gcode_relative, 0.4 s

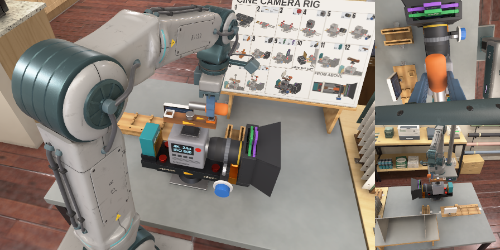R 422 -124 323, 0 0 -100, -100 1 0, 31. Base. Camera -112 -196 795, 68 18 -71, 23 -97 -2

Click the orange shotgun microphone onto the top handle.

G91 G1 X0.3 Y0.3 Z-0.5 A0.0 B0.0 C0.0 S47.6
